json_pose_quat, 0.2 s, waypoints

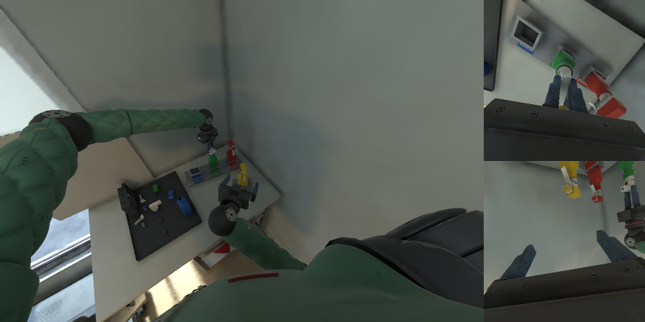R 491 -131 348, 78 -52 -36, 56 83 0, 110. L 867 -44 222, 0 0 -100, 49 -87 0, 15. Base. Camera 138 -23 900, 63 -19 -75, -29 -96 0
{"right": {"position": [0.491, -0.131, 0.348], "rotation": [0.543, 0.242, 0.787, -0.165], "gripper": 0.110}, "left": {"position": [0.867, -0.044, 0.222], "rotation": [0.002, 0.967, 0.256, 0.002], "gripper": 0.015}, "base": [0.000, 0.000, 0.000]}

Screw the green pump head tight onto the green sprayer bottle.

{"right": {"position": [0.491, -0.132, 0.348], "rotation": [0.543, 0.241, 0.787, -0.166]}, "left": {"position": [0.868, -0.044, 0.217], "rotation": [0.001, 0.967, 0.256, 0.001], "gripper": 0.010}, "base": [0.000, 0.000, 0.001]}
